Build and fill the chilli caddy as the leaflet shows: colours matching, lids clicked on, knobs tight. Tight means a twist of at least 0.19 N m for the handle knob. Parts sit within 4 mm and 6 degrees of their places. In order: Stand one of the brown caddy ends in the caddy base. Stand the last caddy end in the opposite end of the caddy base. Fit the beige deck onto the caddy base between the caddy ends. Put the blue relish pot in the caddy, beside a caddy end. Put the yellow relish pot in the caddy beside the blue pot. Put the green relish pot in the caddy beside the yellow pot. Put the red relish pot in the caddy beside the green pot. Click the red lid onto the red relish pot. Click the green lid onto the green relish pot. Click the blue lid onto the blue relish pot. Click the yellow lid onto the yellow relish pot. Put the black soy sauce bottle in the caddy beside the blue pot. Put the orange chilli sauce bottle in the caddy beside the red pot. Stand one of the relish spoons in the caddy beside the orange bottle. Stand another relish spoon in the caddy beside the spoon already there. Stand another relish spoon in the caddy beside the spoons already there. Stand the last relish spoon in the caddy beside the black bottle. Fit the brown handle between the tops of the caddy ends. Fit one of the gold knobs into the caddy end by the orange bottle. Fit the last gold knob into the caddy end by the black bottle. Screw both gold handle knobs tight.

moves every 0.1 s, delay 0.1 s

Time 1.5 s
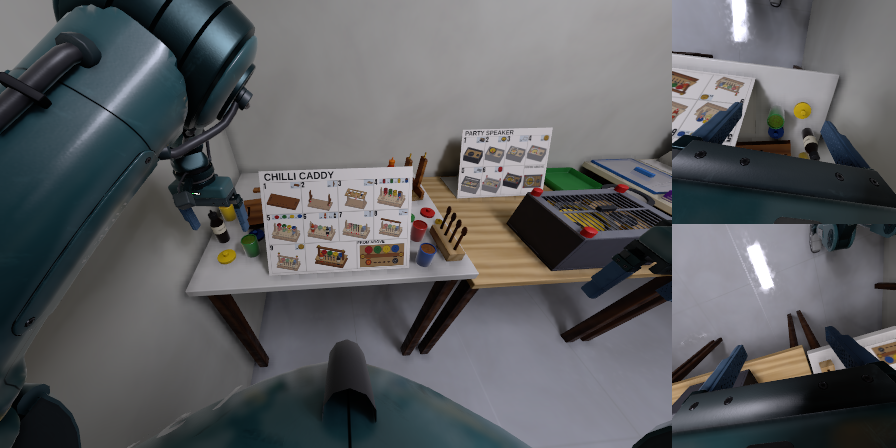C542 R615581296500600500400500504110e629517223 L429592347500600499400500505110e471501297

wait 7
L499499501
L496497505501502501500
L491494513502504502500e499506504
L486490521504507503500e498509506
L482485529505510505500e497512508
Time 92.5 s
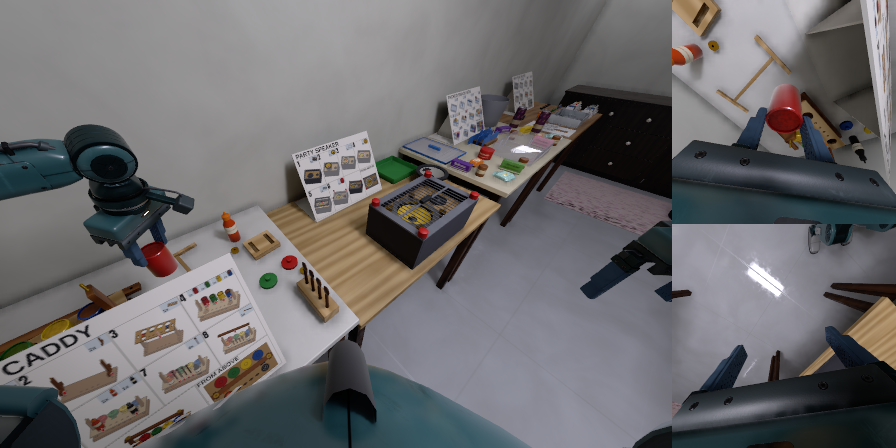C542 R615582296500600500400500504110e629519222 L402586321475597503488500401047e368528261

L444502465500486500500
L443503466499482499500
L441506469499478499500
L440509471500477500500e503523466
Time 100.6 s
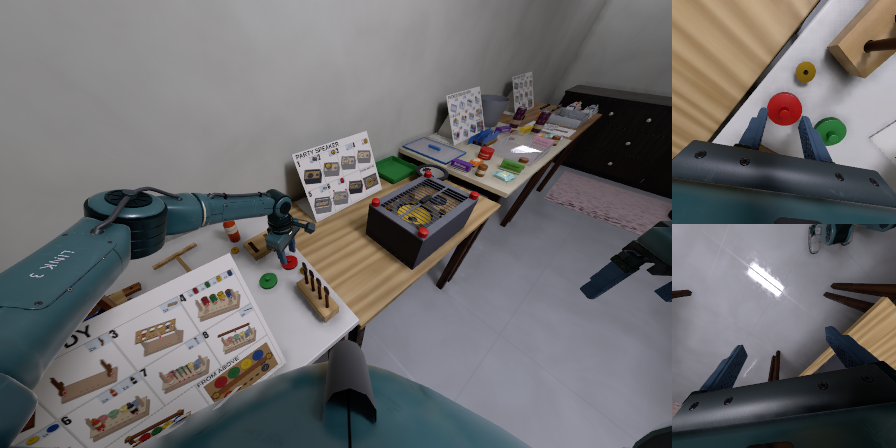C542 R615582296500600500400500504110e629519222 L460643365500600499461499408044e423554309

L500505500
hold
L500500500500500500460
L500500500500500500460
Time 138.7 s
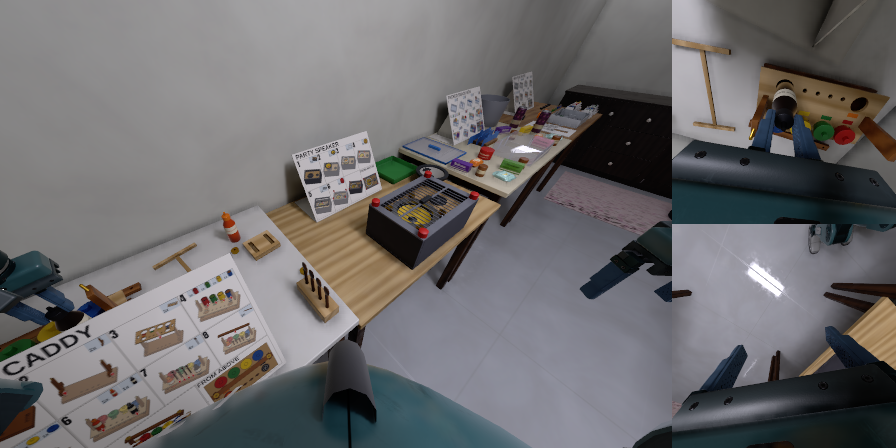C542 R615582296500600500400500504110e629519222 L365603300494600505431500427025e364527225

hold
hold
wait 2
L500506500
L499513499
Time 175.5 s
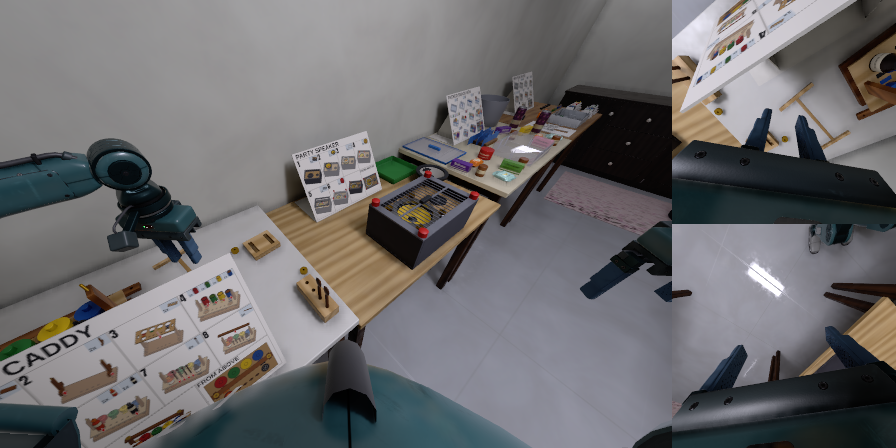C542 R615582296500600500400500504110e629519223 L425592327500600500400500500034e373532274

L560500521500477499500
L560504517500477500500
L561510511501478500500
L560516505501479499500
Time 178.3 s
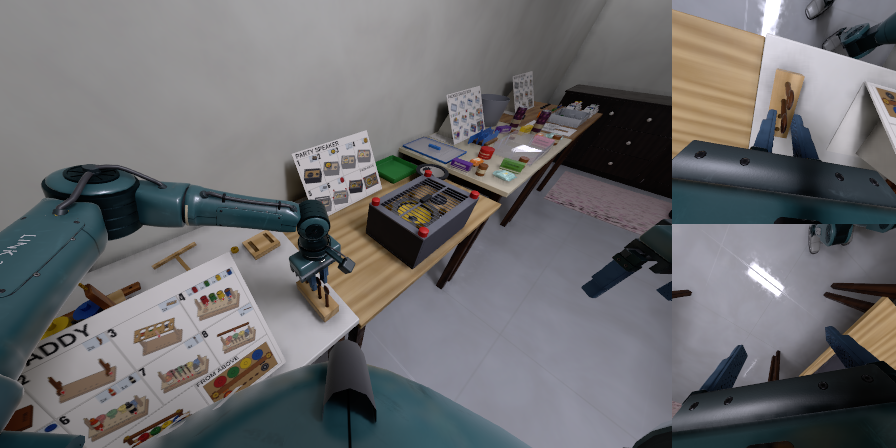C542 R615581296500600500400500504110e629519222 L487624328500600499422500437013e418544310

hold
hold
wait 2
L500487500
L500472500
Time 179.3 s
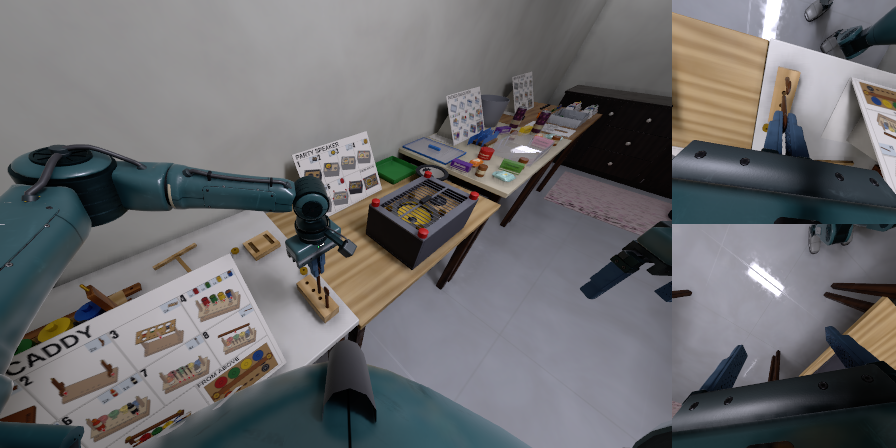C542 R615582296500600500400500504110e629519223 L486604329501600500421500438006e414532309

L470453521500513500500
L457464521500517501500
L447475514500520500500
L442483505500521500500e459495475
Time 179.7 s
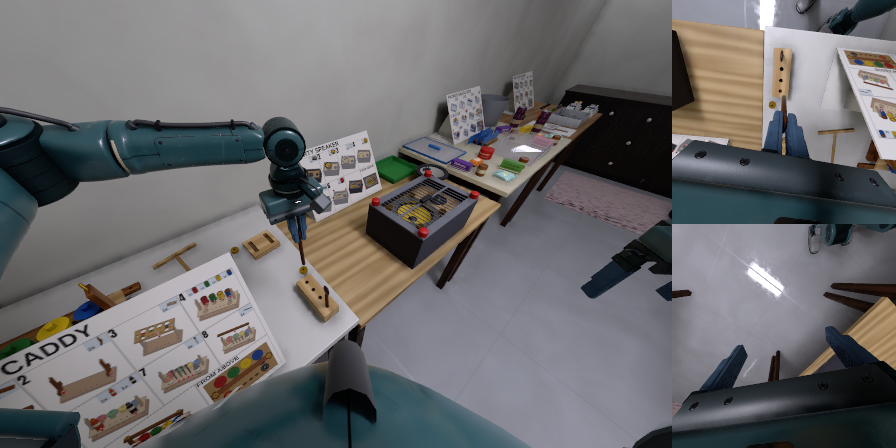C542 R615581296500600500400500504110e629519222 L475587336501600500412500453006e406526305

L439489495500520501500e456497469
L439493487500519501500e457501465
L440496480499518501500e457506460
L442496477499518500500e460507456
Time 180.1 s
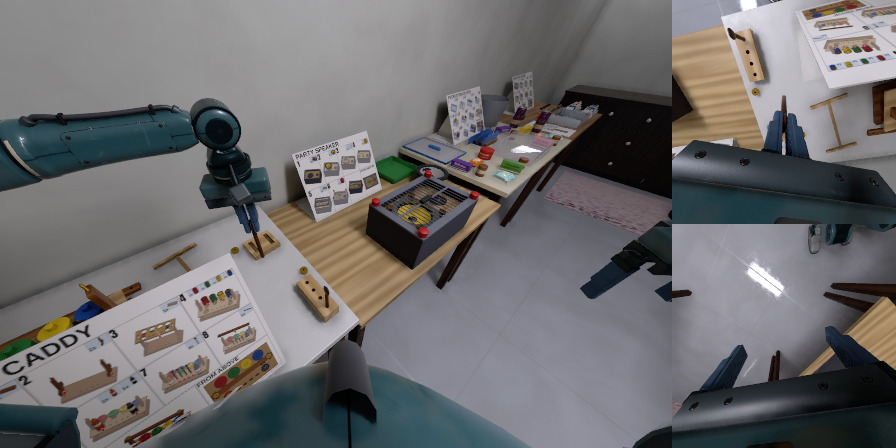C542 R615582296500600500400500504110e629519222 L447582334501600500401501483006e383527287

L443497474500517500500e464509453
L444497472500516501500e467509449
L444497470500515501500
L445497469499515501500
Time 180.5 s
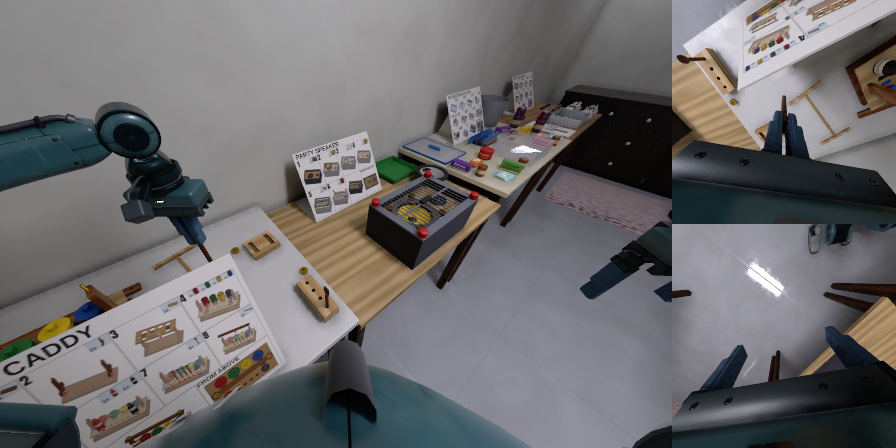C542 R615582296500600500400500504110e629519223 L422581323500600500400500508006e369531266

L446496469499515500500
L446497468500514500500
L445497468500514501500
L445497468500515501500
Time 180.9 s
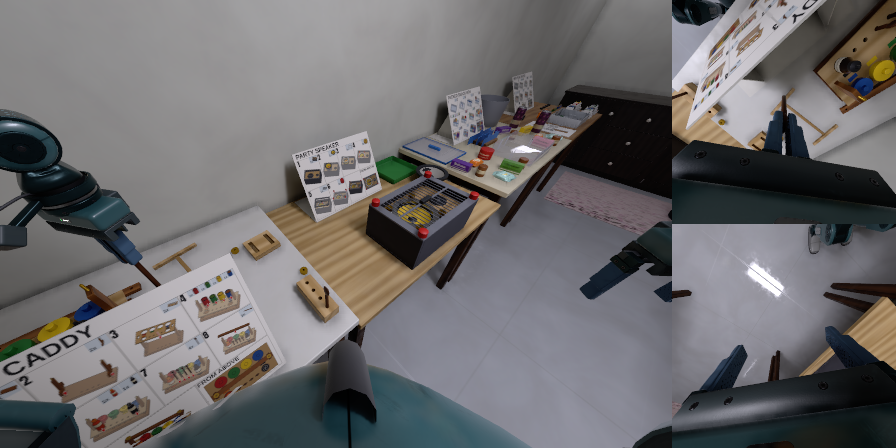C542 R615582296500600500400500504110e629519223 L399579310501600500404501529006e363537242

L445497469500515501500e501516454
L445500470499515501500e503517460
L445505471499515500500
L445510472500515500500
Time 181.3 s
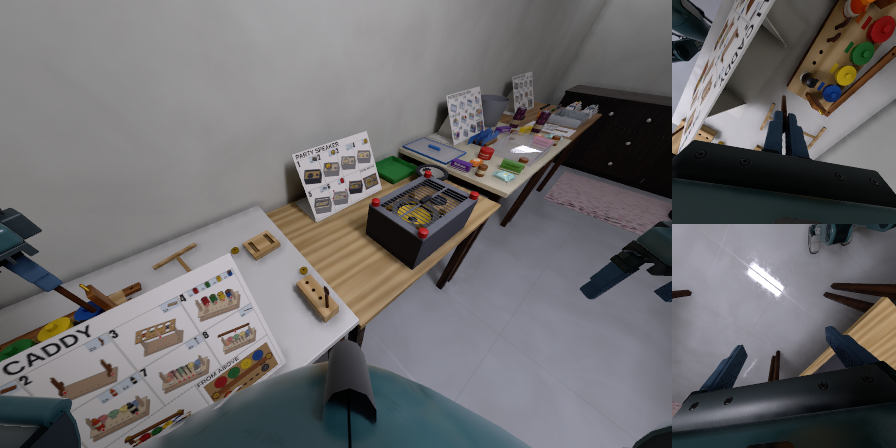C542 R615582296500600500400500504110e629519223 L376578297500600500413501549006e363544224

L447520475500515501500
L452531480500514501500
L465544487500510501500e505505484
L478551493500506501500e503505492
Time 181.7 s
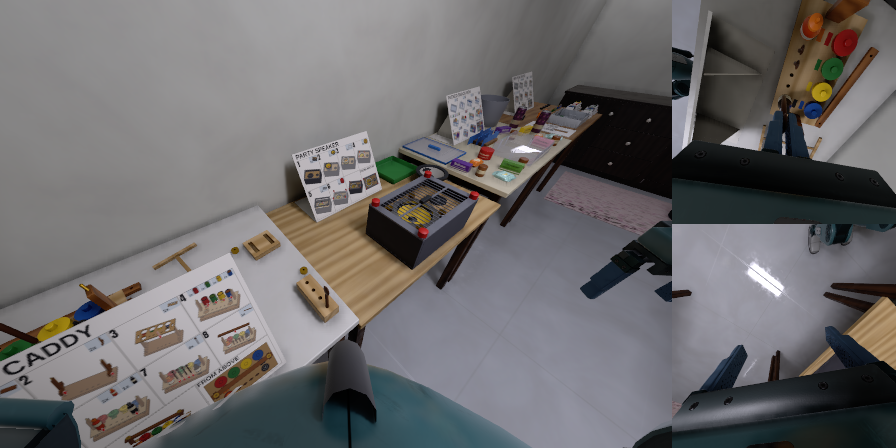C542 R615582296500600500400500504110e629519223 L357586288501600499423501564006e365546215

L490545498
L497533499500501501500
L500517500
L501506500
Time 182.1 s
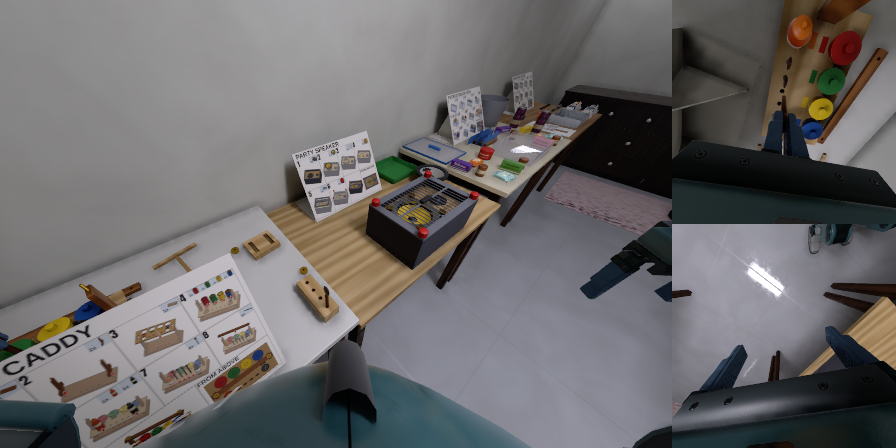C542 R615582296500600500400500504110e629519222 L351605286500600499427501569006e366546213

hold
hold
hold
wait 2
L501507498
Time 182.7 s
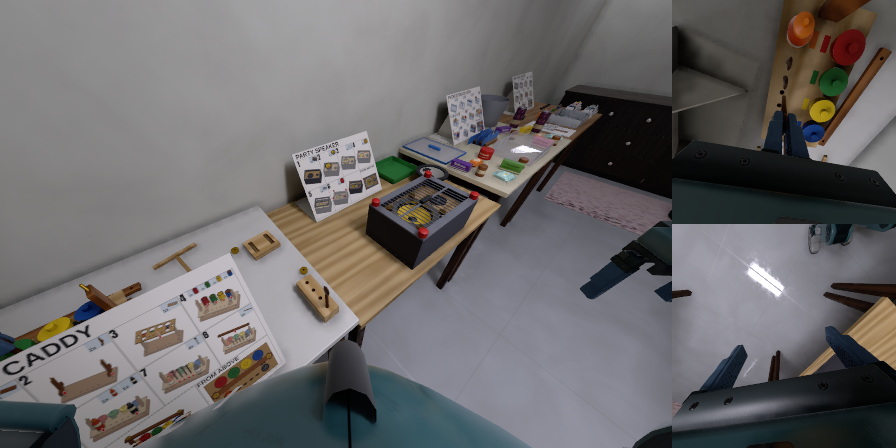C542 R615582296500600500400500504110e629519223 L351606286500600499427500568006e366546213

L502513496500499501500
L502517496
L501517499500500500500
L500522500e499502504
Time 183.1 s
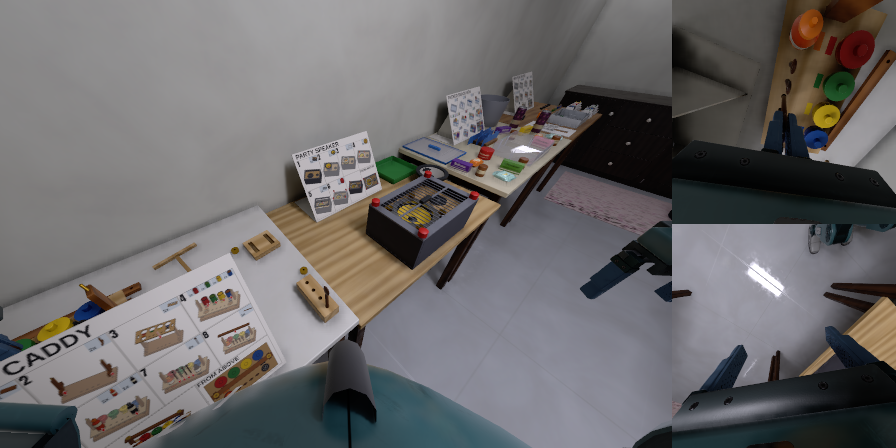C542 R615582296500600500400500504110e629519223 L352611285499600499426500568006e367546212

L500527500e499504505
L500528500
L500524500
L500514500
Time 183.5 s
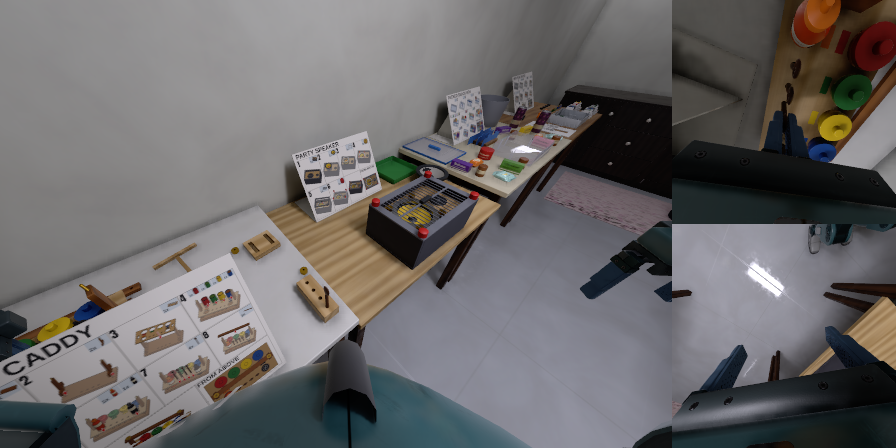C542 R615582296500600500400500504110e629519223 L352624285500600499427500568006e366547215

L500505499
hold
hold
hold
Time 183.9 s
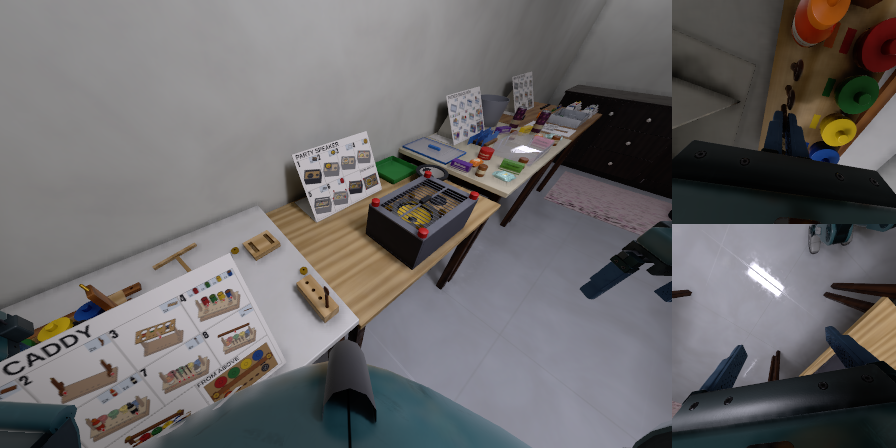C542 R615582296500600500400500504110e629519223 L352625285499600500427500568006e366547215

L500500500499500500522
hold
hold
hold
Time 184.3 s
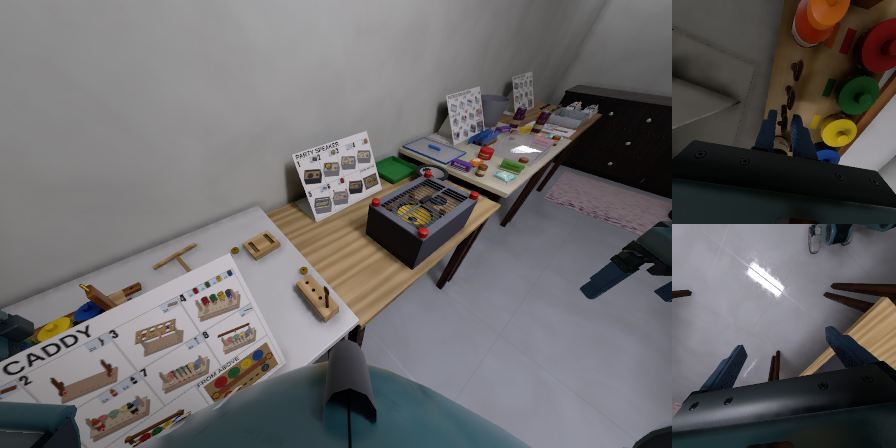C542 R615582296500600500400500504110e629519223 L352625285499600499427500568028e366547215

hold
hold
L500498500
L500487500
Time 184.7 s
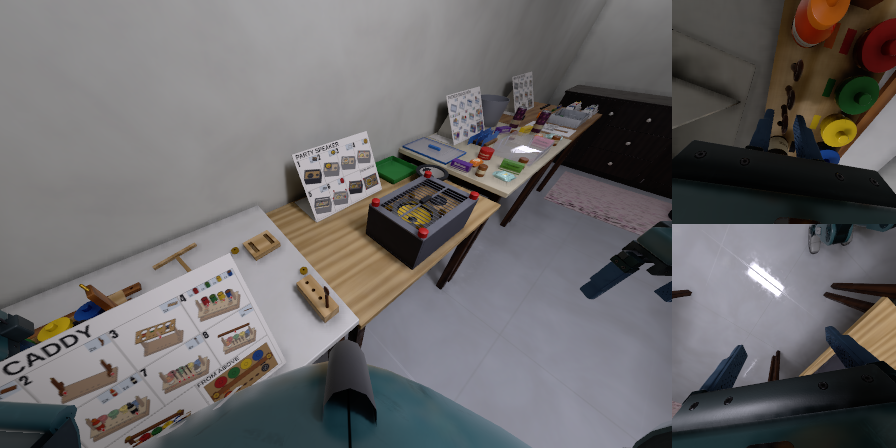C542 R615582296500600500400500504110e629519223 L352624285499600499427500568028e366547215

L502474501
L510459506e502502494
L520450512500500500506
L532453520
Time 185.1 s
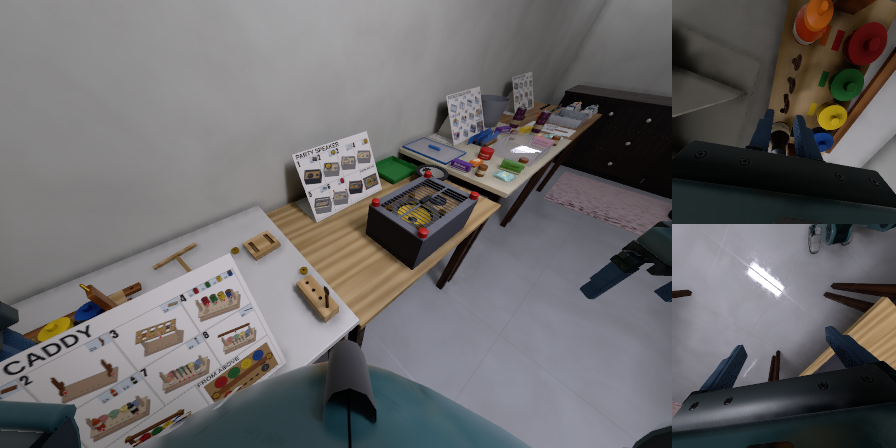C542 R615582296500600500400500504110e629519223 L356609287499600499427500568031e366547213

L542462526
L549472530
L553480532500498499500
L555487533500492499500
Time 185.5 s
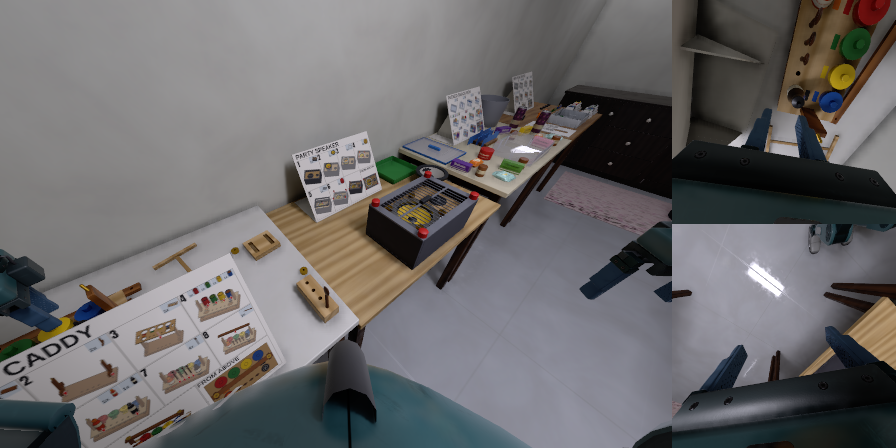C542 R615582296500600500400500504110e629519223 L376596299499600499426500567034e363543225

L555492534500486500500
L555496534500481500500
L556498533500479499500
L556498532501477499500
